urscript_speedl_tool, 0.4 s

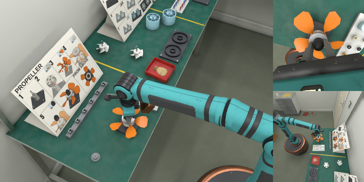R -16 1023 595, 1 100 1, -11 -1 99, 31. Camera 1920, 2 81 58, 100 -2 0

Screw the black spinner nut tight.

speedl(in_tool([-0.001, -0.001, 0.000, 0.00, 0.00, 0.01]), a=5)
rq_move(144)
